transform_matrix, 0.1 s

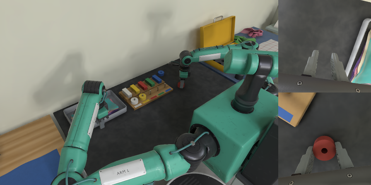R 552 -256 878, 0 0 -100, 70 -72 0, 43. L 460 399 1015, 1 0 -100, 100 0 1, 26. Base. Camera -149 629 1748, 60 -45 -65, -60 -80 0
right matrix: 0.717 0.697 0.000 0.552 0.697 -0.717 -0.003 -0.256 -0.001 0.002 -1.000 0.878; gripper: 0.043
left matrix: 0.005 1.000 0.009 0.460 1.000 -0.005 -0.003 0.399 -0.003 0.009 -1.000 1.015; gripper: 0.026
base: 0.000 0.000 0.000

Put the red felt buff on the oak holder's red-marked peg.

right matrix: 0.717 0.697 0.002 0.553 0.697 -0.717 -0.001 -0.253 0.001 0.002 -1.000 0.903; gripper: 0.041
left matrix: 0.005 1.000 0.009 0.460 1.000 -0.005 -0.004 0.399 -0.004 0.009 -1.000 1.015
